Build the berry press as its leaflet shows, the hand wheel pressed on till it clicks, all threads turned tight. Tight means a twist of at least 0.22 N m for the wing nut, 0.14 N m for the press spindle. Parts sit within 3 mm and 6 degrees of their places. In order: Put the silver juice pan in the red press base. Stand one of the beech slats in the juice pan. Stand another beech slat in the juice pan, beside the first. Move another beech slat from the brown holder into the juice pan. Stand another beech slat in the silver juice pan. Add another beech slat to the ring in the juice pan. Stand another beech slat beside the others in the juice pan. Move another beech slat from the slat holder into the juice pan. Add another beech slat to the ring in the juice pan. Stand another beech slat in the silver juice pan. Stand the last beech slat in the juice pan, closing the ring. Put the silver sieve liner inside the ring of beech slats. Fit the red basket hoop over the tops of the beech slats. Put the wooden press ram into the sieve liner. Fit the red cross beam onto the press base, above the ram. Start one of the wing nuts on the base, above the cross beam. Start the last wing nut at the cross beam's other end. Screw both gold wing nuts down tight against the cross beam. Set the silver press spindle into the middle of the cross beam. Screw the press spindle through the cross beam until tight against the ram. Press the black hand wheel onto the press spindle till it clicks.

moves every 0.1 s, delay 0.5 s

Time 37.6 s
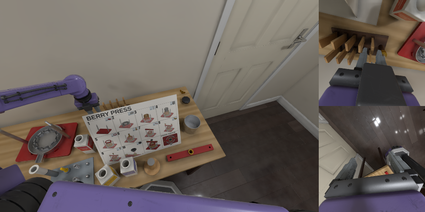C554 R675594315500600500484500401094e628550247 L412648345500600500405500469028e375558278 E506554

L500509500500499500472
hold
hold
hold
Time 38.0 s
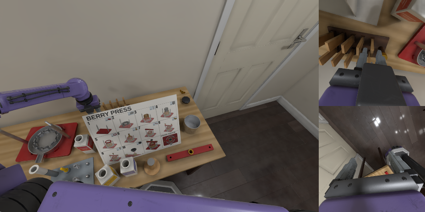C554 R675594315500600500484500401094e628550247 L412654345500600500406500466028e376558280 E506554

L500498500
L500484500
L499465499500498500500
L496444498501486500500e488494476
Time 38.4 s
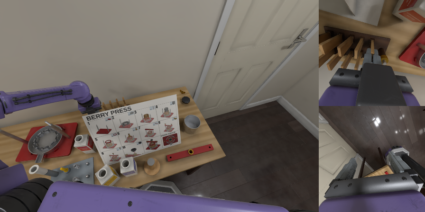C554 R675594315500600500484500401094e628550247 L411657345500600500406500465008e377559282 E506554

L490431496500471500500
L479427492500456500500
L468430488499448500500
L455444484499444500500e481531460
L446458480499443500500e483552461
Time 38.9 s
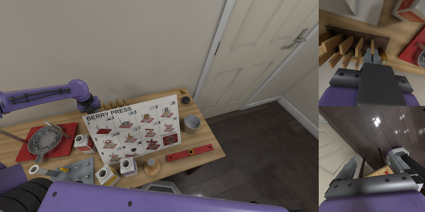C554 R675594315500600500484500401094e628550246 L412653345500600500407500464008e376558280 E506554

L438476478499443500500e487563464
L433489477499442500500e494558468
L433502476499442501500e498546469
L433509475499442501500e501537472
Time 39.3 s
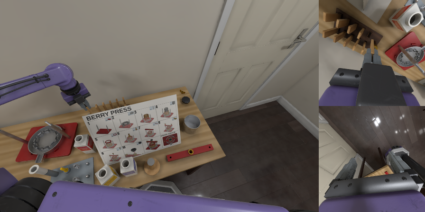C554 R675595315499600500484500401094e628550247 L406630343500600501428501430008e371558268 E506554

L434514475499442501500e502529474
L434517476499442501500e503524478
L434520476499442501500e503518482
L434523476499442501500e503514484
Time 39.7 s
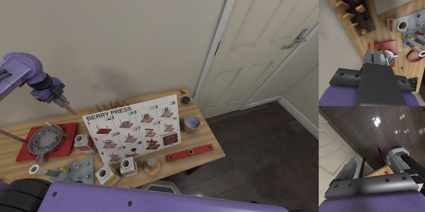C554 R675594315500600500484500401094e628550247 L388619337501600501484501401008e366576256 E506554

L433526476499442501500e503511487
L433530475500442501500e503511490
L435538476500444501500e503510493
L442544478500448501500e503510497
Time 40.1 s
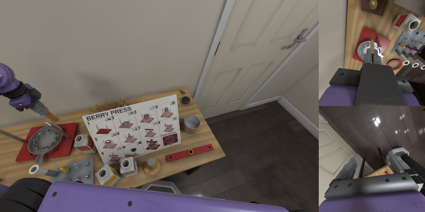C554 R675595315499600500484500401094e628550247 L366622329501600501548500412008e366587247 E506554

L458545484500460501500
L475540490500473501500
L489527496500485501500
L496514498
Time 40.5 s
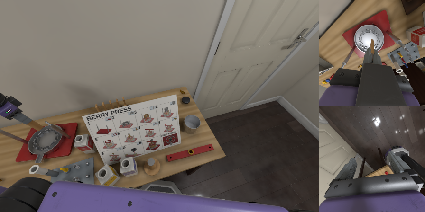C554 R675594315500600500484500401094e628550247 L344631321500600500591500460008e367591242 E506554

hold
hold
hold
hold
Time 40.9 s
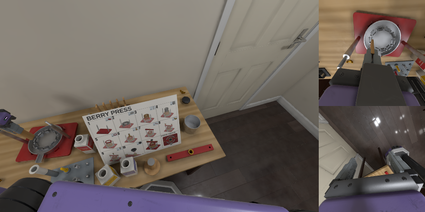C554 R675594315500600500484500401094e628550246 L329645316501600500600500508008e369594242 E506554

L499501500
L499502500500501499500
L499504500
L499506500
L499507500
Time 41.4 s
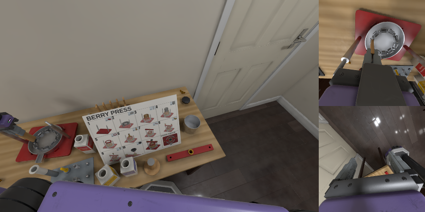C554 R675595315500600500484500401094e628550247 L328648315500600500599500514008e368594242 E506554

L500507500
L500507500
L500507500
L500508500
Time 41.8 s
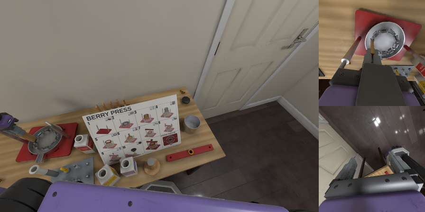C554 R675595315500600500484500401094e628550246 L328649315501600500599499514008e368594242 E506554

L500508500
L500507500
hold
L500502500
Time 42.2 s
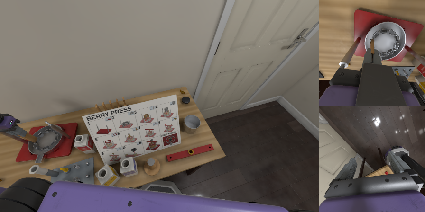C554 R675595315500600500484500401094e628550246 L328651315501600500599499513008e368594242 E506554

hold
hold
L500501500500500500510
L500501500500500500509
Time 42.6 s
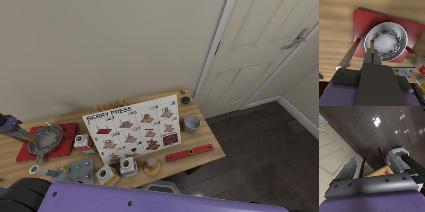C554 R675595315500600500484500401094e628550246 L328654315501600500599499513008e369595242 E506554

hold
hold
L500496500
L500481500e500499499
L502465502e499495498
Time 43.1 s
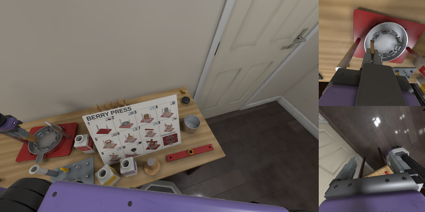C554 R675595315500600500484500401094e628550247 L328654315501600500599499513018e368595242 E506554

L512448507e497490499
L525445514e495484503
L543457524500498500500e495483506
L556476532500497500500e496484509
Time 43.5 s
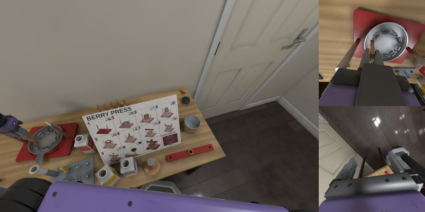C554 R675595315500600500484500401094e628550247 L328654315501600500599499513017e368595242 E506554

L565497537500495500500
L569508539500495500505
L570514539500494500500
L570516539500494499506
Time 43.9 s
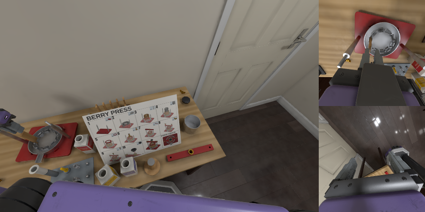C554 R675594315500600500484500401094e628550247 L331640317501600500599499514017e368592242 E506554

L570516539500493499500
L569516539500493499500
L569516539500493499500
L569516539501493499500
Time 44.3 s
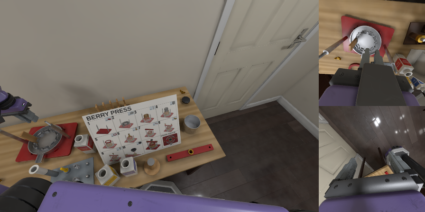C554 R675594315500600500484500401094e628550247 L350635328500600500598500518022e366586246 E506554

L568516539501494499500
L565515537501494500500
L555513531
L542510524501497499500
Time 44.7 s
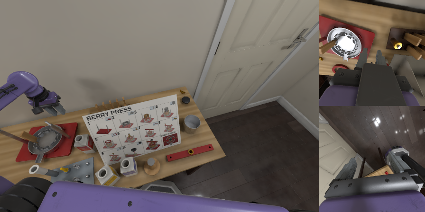C554 R675594315500600500484500401094e628550247 L373640341500600500597501525028e367572259 E506554

L525506514501498499500
L511502507
hold
hold
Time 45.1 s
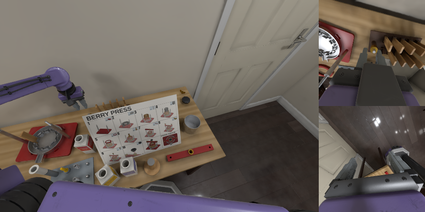C554 R675594315500600500484500401094e628550246 L395645354499600499595501532028e376558279 E506554

hold
L500502500
L500510500e500507503
L499520499
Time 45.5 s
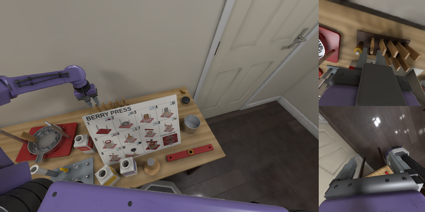C554 R675595315500600500484500401094e627550246 L406648360500600500594500535028e383555288 E506554

L499525499
L499524500
L500516500
L500509500500500500472
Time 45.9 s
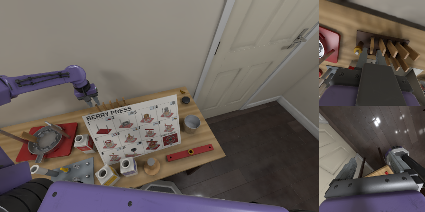C554 R675594315500600500484500401094e628550246 L406648360500600500594500535028e383555289 E506554

hold
hold
hold
L500497500
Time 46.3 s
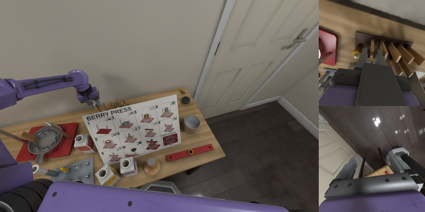C554 R675594315500600500484500401094e628550246 L406655360500600500594500535028e384558290 E506554

L500484500
L499467500
L496447497500498500500e488485480
L491434493500496500500
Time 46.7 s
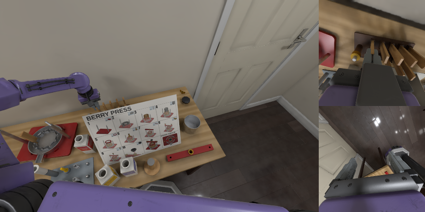C554 R675595315500600500484500401094e628550247 L406657360500600500594500535008e384559291 E506554

L478433484500493500500
L465441476500492500500
L450464465499491500500
L442486459499491500500e467538443
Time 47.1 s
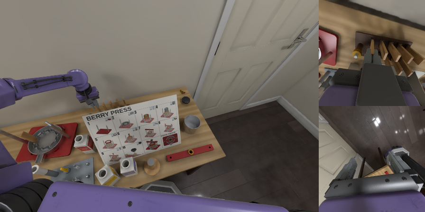C554 R675595315500600500484500401094e628550246 L406651360500600500594500535008e384557290 E506554

L438505455498491500500e469563442
L437514455499491500500e479581444
L436517454499490501500e491583449
L435517454499490501500e500572453
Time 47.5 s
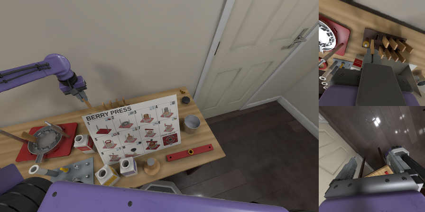C554 R675595315499600500484500401094e627550247 L398630355500600501591499542008e377553278 E506554

L435517453499490501500e506557459
L435517453499490501500e509545464
L434517453499490501500e511537467
L434518453499490501500e511530474
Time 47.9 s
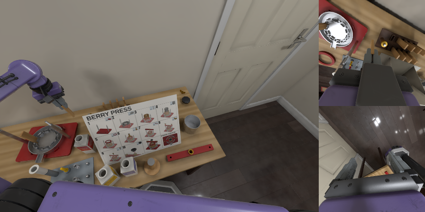C554 R675594315500600500484500401094e628550247 L378630341501600501586499551008e367570259 E506554

L436520454499491501500e510524479
L441523457499492501500e510521484
L455526467499494501500e508517490
L471527479e507514495
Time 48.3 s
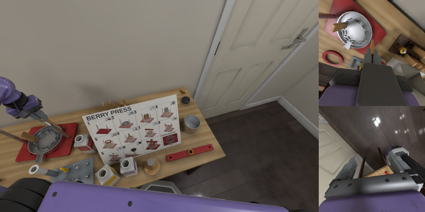C554 R675594315499600500484500401094e628550247 L357635326501600501580499560008e367592245 E506554

L486521489499498501500
hold
hold
hold
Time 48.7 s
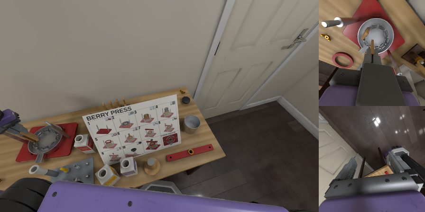C554 R675594315500600500484500401094e628550247 L337642312501600501574499567008e371601237 E506554

hold
hold
L499501500
L499502500
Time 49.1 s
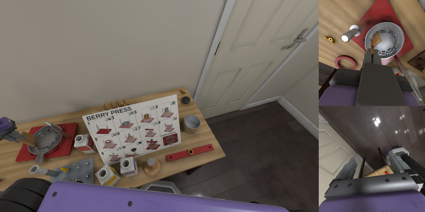C554 R675594315500600500484500401094e628550246 L332648308500600500572500569008e373604236 E506554

L499504500
L499505500
L500507500
L500507500
L500507500
L500507500
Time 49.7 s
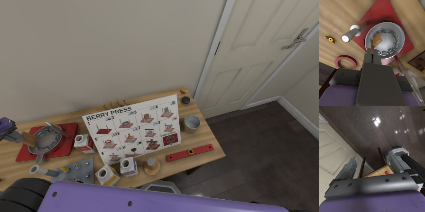C554 R675594315500600500484500401094e628550246 L332648308500600500572500569008e373604236 E506554

L500508500
L500508500
L500507500
hold
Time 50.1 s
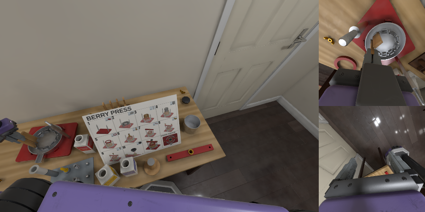C554 R675594315500600500484500401094e628550247 L331650308500600500572500569008e373605236 E506554

hold
hold
hold
L500500499500500500510
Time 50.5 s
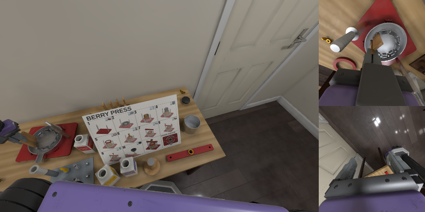C554 R675594315500600500484500401094e628550247 L331653308500600500572500569008e373605236 E506554

L500500499500500500509e502503501
hold
hold
L500499500
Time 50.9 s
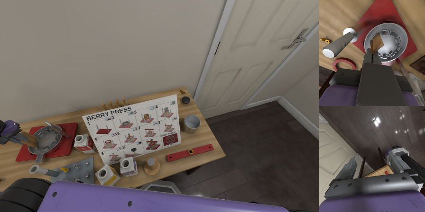C554 R675594315500600500484500401094e628550247 L331654308500600500572500569008e373606236 E506554

L500485500
L500466501500501499500e493487500
L503443502500513500500e490481501
L506428503500529500500e488476504
